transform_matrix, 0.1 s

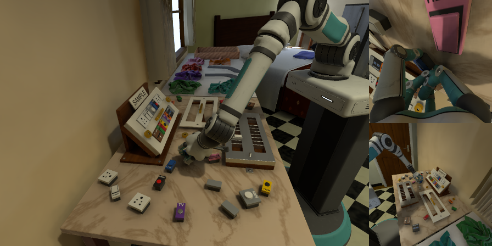R 683 97 798, 28 -56 -78, 89 45 0, 34, tips 0 -39 147, -20 7 91, 8 13 147, -13 16 149, 14 4 117. Base. Camera 780 683 1294, -13 -85 -51, -98 17 -5
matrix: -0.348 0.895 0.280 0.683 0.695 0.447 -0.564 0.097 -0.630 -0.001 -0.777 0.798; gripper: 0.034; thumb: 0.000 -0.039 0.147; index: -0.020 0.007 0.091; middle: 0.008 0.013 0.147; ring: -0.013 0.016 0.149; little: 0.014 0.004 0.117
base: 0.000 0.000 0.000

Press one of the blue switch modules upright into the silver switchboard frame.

matrix: -0.349 0.895 0.278 0.683 0.695 0.446 -0.563 0.097 -0.628 -0.004 -0.778 0.794; gripper: 0.019; thumb: 0.000 -0.036 0.146; index: -0.020 0.007 0.093; middle: 0.008 0.010 0.146; ring: -0.011 0.013 0.148; little: 0.016 0.005 0.114
